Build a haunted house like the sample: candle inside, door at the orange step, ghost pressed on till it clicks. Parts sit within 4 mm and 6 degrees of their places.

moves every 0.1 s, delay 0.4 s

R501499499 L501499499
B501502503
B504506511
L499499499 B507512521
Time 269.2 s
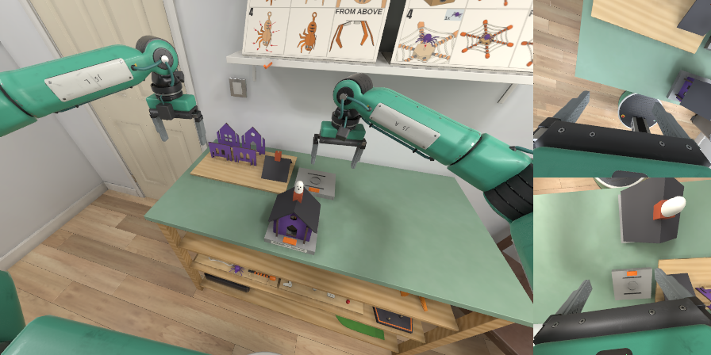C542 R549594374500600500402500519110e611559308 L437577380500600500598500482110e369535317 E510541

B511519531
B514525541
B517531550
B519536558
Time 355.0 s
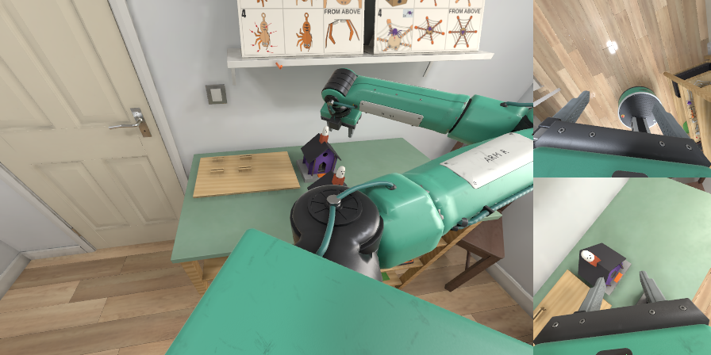C541 R565585410536582545578501438060e613542322 L336577214501600500544500590110e378535132 E436541

hold
hold
hold
hold
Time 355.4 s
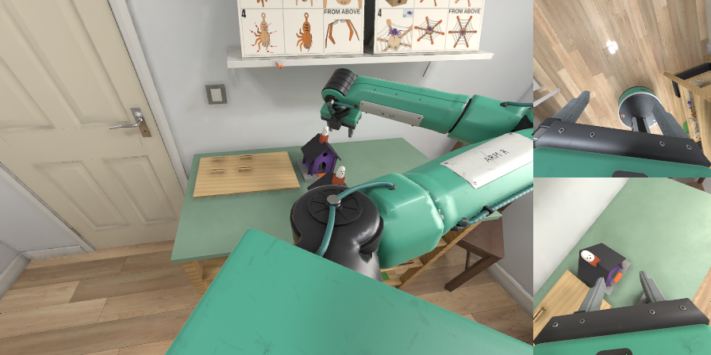C541 R565585410536582545578500438060e613542322 L336577214501600500544500590110e378535132 E436541

hold
hold
hold
hold
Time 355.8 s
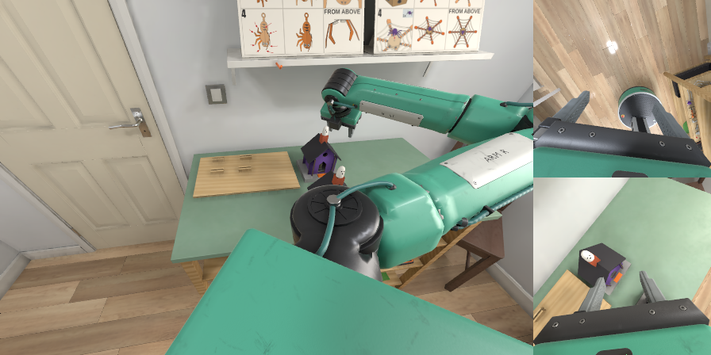C541 R565585410536582545578500438060e613542322 L336577214501600500544500590110e378535132 E436541

done
